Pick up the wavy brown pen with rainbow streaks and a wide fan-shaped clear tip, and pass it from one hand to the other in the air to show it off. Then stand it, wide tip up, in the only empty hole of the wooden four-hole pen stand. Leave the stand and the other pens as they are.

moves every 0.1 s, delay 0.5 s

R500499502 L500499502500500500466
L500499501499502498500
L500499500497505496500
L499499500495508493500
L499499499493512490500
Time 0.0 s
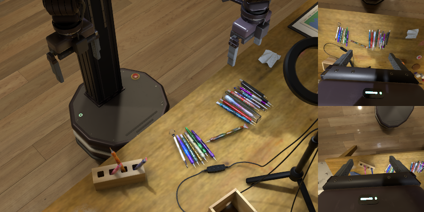C552 R446682424500600500572500570110e382580444 L560689445500600500571500570110e522658524

L500499497493515487500
L500498497493517486500
L499498496494519486500
L498498496495520486500
L497497496496521485500
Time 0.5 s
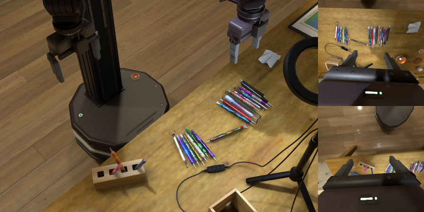C552 R446682424500600501572500570110e382580444 L560689444508600494578497563076e522660525

L497497496497522485500
L496496496499523485500
L495495495500525485500
L495493495502527486500
L494492495503528487500
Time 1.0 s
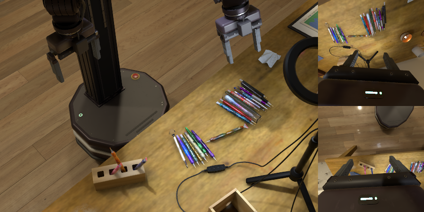C552 R446682425500600500572500570110e382580444 L560688441529593477592480534076e523668534

L493491495504529488500
L492490495505530489500
L492488495505530490500
L491486495506529492500
L491485496506528494500e495490482
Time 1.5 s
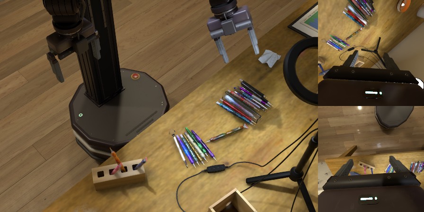C552 R446682425500600500572500570110e382580444 L557686438539583460588454489076e530669541

R499499501 L491485497505526496500e490491481
L493487498503521497500e486494483
L494490500502515498500e486496486
L497494501501508499500e491497491
hold
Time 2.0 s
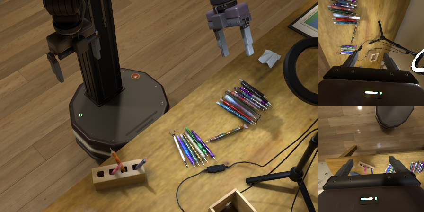C552 R446682425500600500572500570110e382580444 L552680434528581449558443441076e532667540

hold
hold
hold
L499498503
L500497504
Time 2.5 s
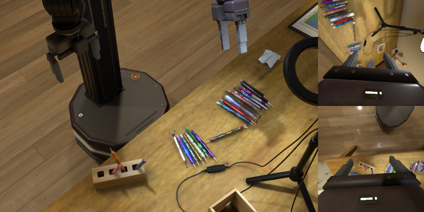C552 R446682424500600500572500570110e382580444 L550675433516583446535444425076e525665531

hold
hold
hold
R500500502 L499500502
R500503502e503503499 L499503502e502502500
R500508502e503508499 L500508502e502507499
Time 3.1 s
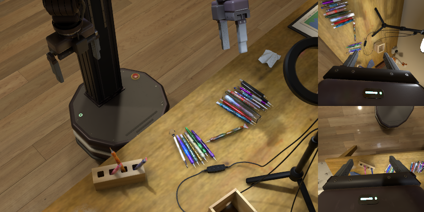C552 R446682424500600500572500570110e382580444 L550675433516583446535444425076e524665531

R499513501e502514499 L500513502e502512499
R499517501e502518499 L500517502e502516499
R500521501e503521498 L500521502e503520501
R500525502e504522497 L500525502e506521504
R500524502e503521497 L500523502e506520503
R500522502e503521498 L500521502e504520502
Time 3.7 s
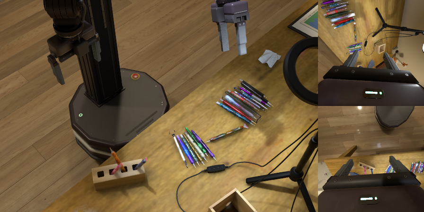C552 R446685425500600500572500570110e382582444 L550678433516583446535444425076e524667531

R500520502e502521499 L500520502e503519500
R499519501e502521499 L500520502e502519499
R499519501e502520499 L500519502e502519499
R500520501e503520498 L499520502e503519500
R500519502e503520499 L500519502e502519499
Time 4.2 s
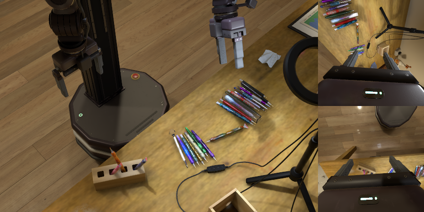C552 R446698424500600501572500570110e382593443 L550690433516583446535444425076e525679532

R500519502e502521499 L500519502e501519499
R500520502e502521499 L499520502e502519500
R500521501e503520498 L499520502e503519500
R500520501e503520499 L500520502e503519500
R500519501e502521499 L500519501e502519499
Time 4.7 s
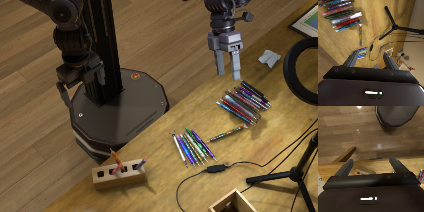C552 R446710424500600501572500570110e382605443 L550702434516583446535444425076e525690533

R499520502e502521499 L500520501e502520500
R499519502e502520499 L500519502e501519499
R500519501e502520499 L500519502e501519499
R500520501e503521499 L500520502e502519500
R500520501e502521499 L500520502e502520500
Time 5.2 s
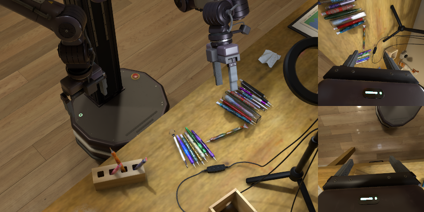C552 R446721424500600500572500570110e382617443 L550714434516583446535444425076e525702533

R500519501e502520499 L500519502e501519498
R500515501e501519501 L500515501e499518495
R499511502e500515501 L500510501e498513495
R499506502e501508500 L499506502e500507498
Le502501501
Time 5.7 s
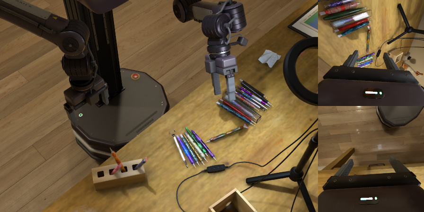C552 R446733424500600500572500570110e382628443 L550725434516583446535444425076e525714532

hold
hold
hold
hold
L500504497503500501460
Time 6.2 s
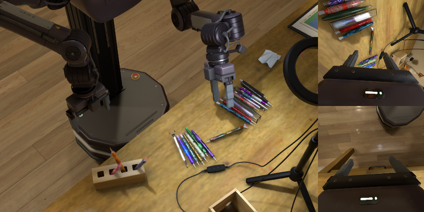C552 R446739424500600500572500570110e382637444 L550732433516583446535444425076e524722531

L500509492506500502460e500491491
L500514487509500504460
L500519484511500505500
L500520482512500505500
L500520482511500506466
L500518485509500505500
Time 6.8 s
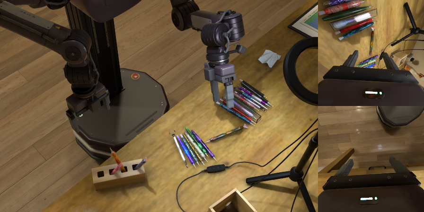C552 R446739425500600500572500570110e382637444 L550733433516584448536446424076e524722530

L500517489507500503500
L501515493504500501500
L501513496501500501500
L501512498
L500510499
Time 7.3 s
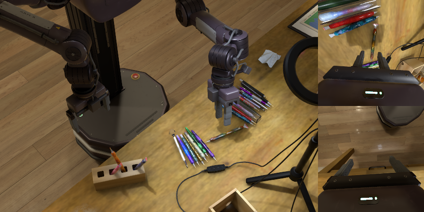C552 R446740424500600500572500570110e382637444 L550743423507594466540466415036e528708521

L500505500
hold
hold
L499502501500500500473
hold
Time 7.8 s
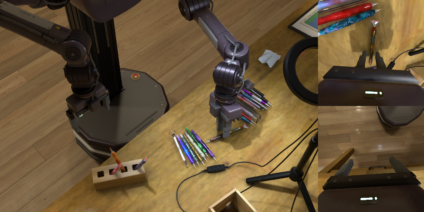C552 R446739425500600500572500570110e382637444 L550752418503596473541474412027e529698517

hold
hold
hold
hold
L500500501
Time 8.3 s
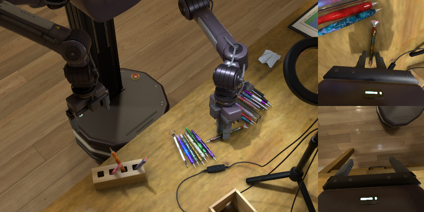C552 R446739425500600500572500570110e382637444 L550753418504596474541474412028e529697516

hold
hold
hold
R500493497498495498500 L500489502
R500485492496488496500 L499477502
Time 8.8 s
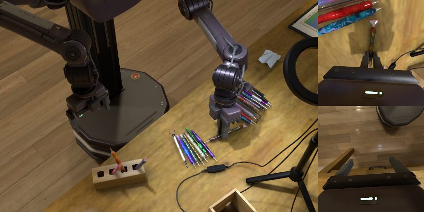C552 R446739425500600500572500570110e382637444 L550753418504596474541475412012e529698516

R501477487494481495500 L496463502499502499500
R504472485492474494500 L492456502497504498500
R507471486492470494500 L486462500495508496500
R510472488494468495500 L480474499493513494500
R513473489494466496500 L477483498492515493500
R515474491494466496500 L477487498492515493500
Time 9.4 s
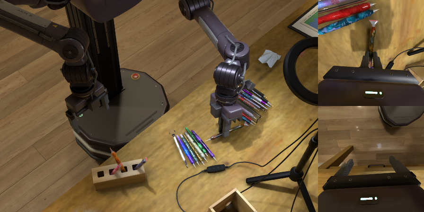C552 R446737422503600498565500576110e379637446 L550749418503596473541474412012e529697516

R516475494494465496500 L476488498492515493500
R516477495493465496500 L476488499492514493500
R517478496492465496500e508487503 L476488499492514493500
R517479497492465497500 L477488498492514492500
R516479497492465497500 L477488498492514491500
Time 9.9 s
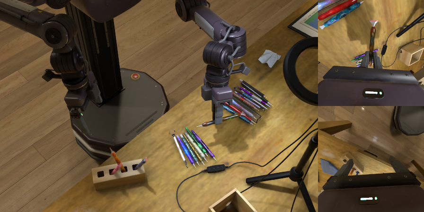C552 R451722414517598491514506599110e373635452 L542732417506592462522462410012e526700516

R516481497492466496488 L477488498492513490500
R516481498490466495500 L477487498492512489500
R516481498489466495477 L477488498492512489500
R515482498489466496500 L476487498492513489500
R515483498489466496482 L477487499492513489500
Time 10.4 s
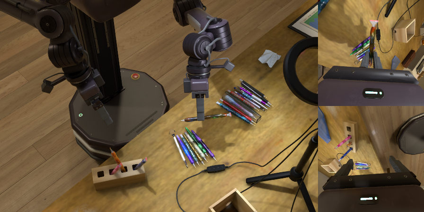C552 R460709411529595494451520585110e375629454 L529726415507584447491448415012e524707519

R515483499488466495500 L478487499492512489500
R514483499487467494488 L477487498492511489500
R513483498486467494500 L476487498492510488500
R512484498485467494489 L477487498492510487500
R512485498484468494500 L477487499492510487500
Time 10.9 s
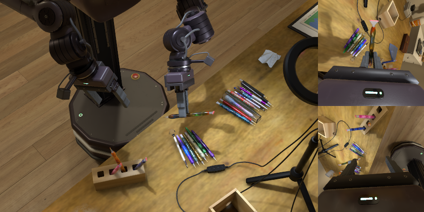C552 R469699409539592500413537533087e379624456 L516720413509574433460441430012e528710523

R512485498484468494500 L477487499492509486500
R511484498483468495500e508497499 L477487499492508486500
R510485498482468494500e506499498 L477487499492508486500
R509486498483470494500e505498499 L478487499493508487500
R508487498484473495500e504501496 L480487499494508488500
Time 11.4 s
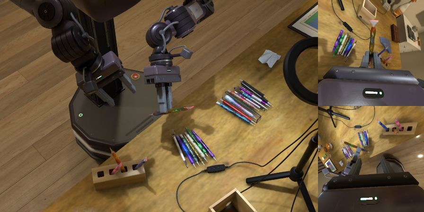C552 R477691407547588504417545466052e384619457 L503713411509561421434445449012e535708525

R506490499488479496500 L484490500495506491500
R504494500492486497500 L490494500496504494500
R502496501496493498500 L495497501
R501498502 L499498502499501499500
hold
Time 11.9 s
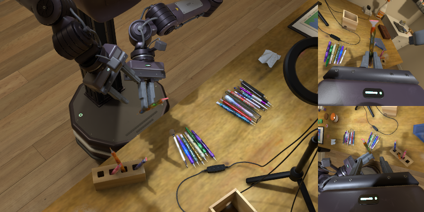C552 R482683405553585507459532414053e387617458 L491707409510546412414459468012e540698524

hold
hold
hold
R500499503
R500498503
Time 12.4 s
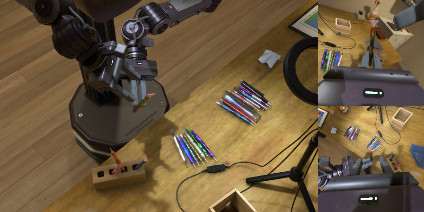C552 R484680404555583508482521404053e387617457 L486704409509540409409467477012e542693522

R500498503
hold
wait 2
R504505501499500500488
R509513502
R512518502
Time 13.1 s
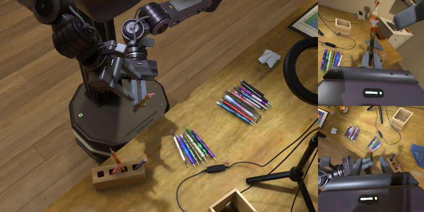C552 R485680405555583508482521404053e387617458 L486704409509540409408467477012e542693522

R513519502
R512517502
R510514503
R507511503
R506508503
R504504502
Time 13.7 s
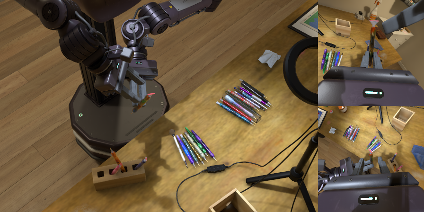C552 R488685405555583507482521404041e389618455 L486704409509540409408467477012e542693522

hold
R499499501500500500500
R499499502500500500460
hold
hold
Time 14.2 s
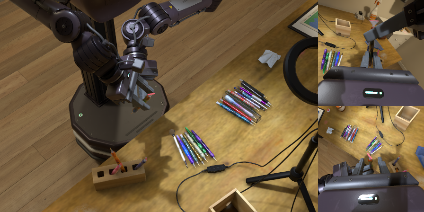C552 R493693405555583507481521404041e393620451 L486704409509540409408467477012e542693522

hold
hold
hold
hold
hold
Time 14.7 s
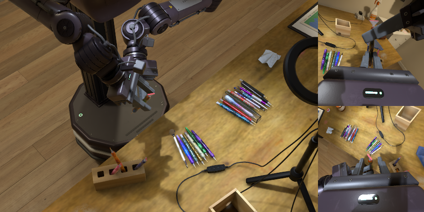C552 R493693406555583507482521404036e393620451 L486704409509540409408467477012e542693522

L500499501500500500530
hold
hold
hold
L500499502
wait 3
L500499502
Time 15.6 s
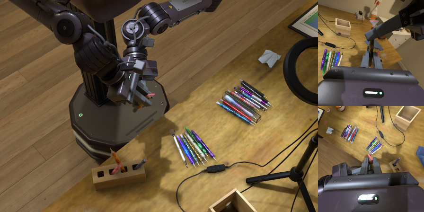C552 R493693405555583508482521404013e393620451 L486704409508540409408467477017e542693522

L500498504
L499497506
L499496507
R496497498499500499500 L500496508500500500522
R490495493497501497500 L500496509
R481492486495502493500 L499495511500500500540
R472489478493503490500 L498494512500500500539
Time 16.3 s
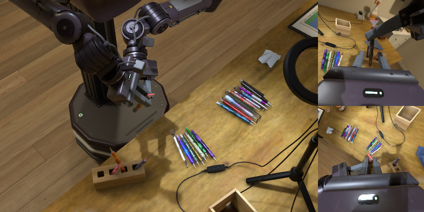C552 R493693405555583507482521404013e393620451 L486704409509540409408467477042e542693523

R467486473492504489500 L498494512500500500540
R464486472491504489500 L499494513500500500532
R464486471490504489500 L499494514500500500520
R464485471490504488500 L499494514
R466489473491504489500 L498497509
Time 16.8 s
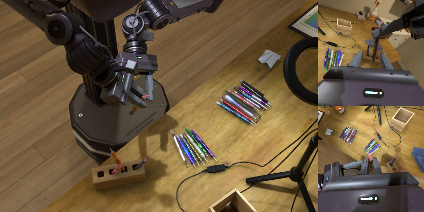C552 R489692402560580503481518403013e387622452 L486702414508540409408467477061e543695524

R469496476492504490500 L498502501
R477508482494503493500 L497506495
R489523492497501497500 L498505494
R497533499 L498504496
R500535502 L499503497
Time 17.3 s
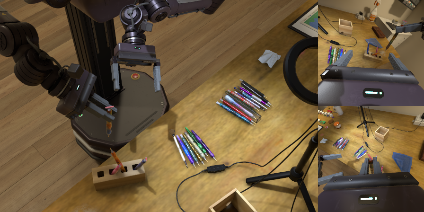C552 R470684385576564486477506403013e368633459 L484699420508541409408467477110e543699526

R500532502 L498502498
R500528502 L498502499
R500522502
R500515501
R499508501 L500499502
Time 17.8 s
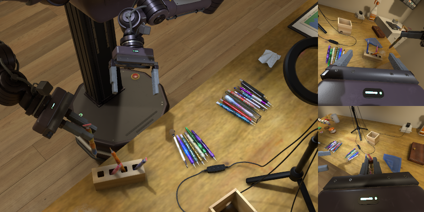C552 R460692377581554478474500404013e362641460 L483701418508541409408467477110e543697525

hold
R500499502
hold
hold
hold
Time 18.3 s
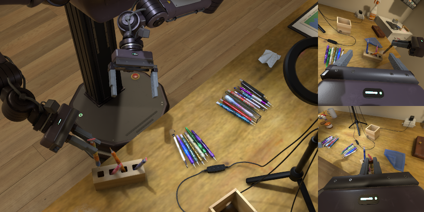C552 R460707377581554478473500404013e362645456 L483703417508541409408467477110e542696524

R500506501
R500514500
R500518500
R500517501
R500517502
R500516502499500500500
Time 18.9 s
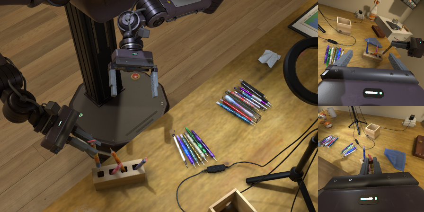C552 R460708377581554478473500404013e362646456 L483703417508541409408467477110e542696524

R500515502
R500513502
R500507502
hold
hold
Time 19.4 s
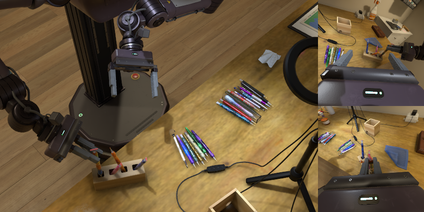C552 R460718377581554478474500404013e363649453 L483703417508541409408467477110e542696524

hold
hold
R500498501
hold
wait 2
R500499501500500500524
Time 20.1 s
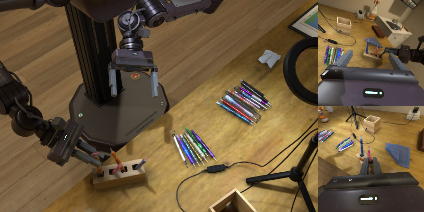C552 R460723377581554477473500404013e363652452 L483703417508541409408467477110e542696524

hold
hold
R499498502
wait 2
R496497503
R490492504
R483487506
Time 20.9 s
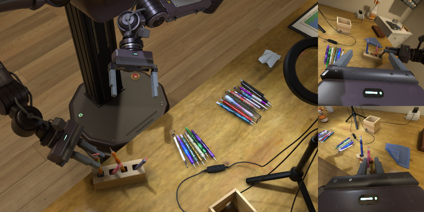C552 R460723376581554478473500404029e363652452 L483703417508541409408467477110e542696524

R479484508
R477480509
R475475508
R475472509
R475472509
